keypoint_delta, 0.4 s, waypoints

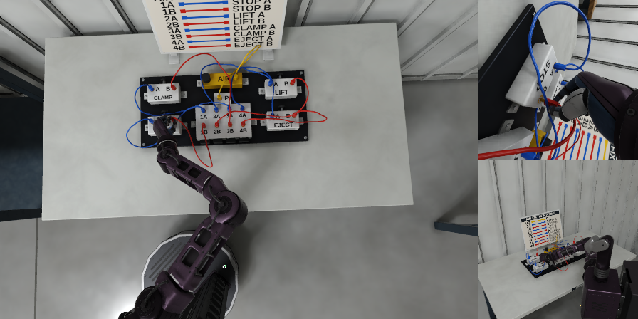R -243 1178 267, 40 61 68, -89 6 46, 3, tips 14 28 104, 13 50 105, 6 38 53, -9 36 47, -19 35 43. Base. Camera 2113, -1 99 11, 100 1 0

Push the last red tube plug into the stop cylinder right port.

R501507500496500503504500498t501515495i503485494m500500501r500500500l500500500 B500500500
